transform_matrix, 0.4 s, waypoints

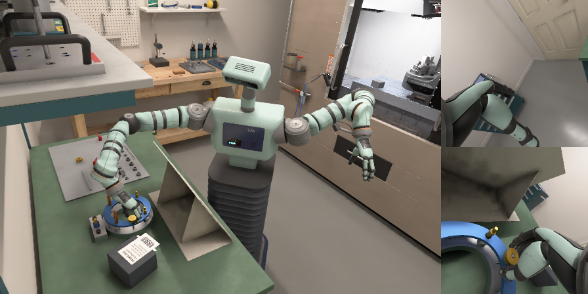R 561 -325 80, 0 0 -100, 28 96 0, 36, tips 13 15 104, 20 64 105, 6 63 105. L 329 448 304, 0 0 -100, -91 -42 0, 81, tips 13 10 103, 18 -89 104, 3 -90 105. Base. Camera 1303 157 882, -85 -18 -50, -24 97 5
right matrix: -0.959 0.284 0.001 0.561 0.284 0.959 0.003 -0.325 -0.001 0.003 -1.000 0.080; gripper: 0.036; thumb: 0.013 0.015 0.104; index: 0.020 0.064 0.105; middle: 0.006 0.063 0.105
left matrix: 0.422 -0.907 0.000 0.329 -0.907 -0.422 0.003 0.448 -0.002 -0.001 -1.000 0.304; gripper: 0.081; thumb: 0.013 0.010 0.103; index: 0.018 -0.089 0.104; middle: 0.003 -0.090 0.105
base: 0.000 0.000 0.000

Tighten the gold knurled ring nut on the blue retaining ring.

right matrix: -0.958 0.285 0.001 0.562 0.285 0.958 0.002 -0.323 0.000 0.003 -1.000 0.080
left matrix: 0.422 -0.907 0.000 0.330 -0.907 -0.422 0.003 0.449 -0.002 -0.001 -1.000 0.304
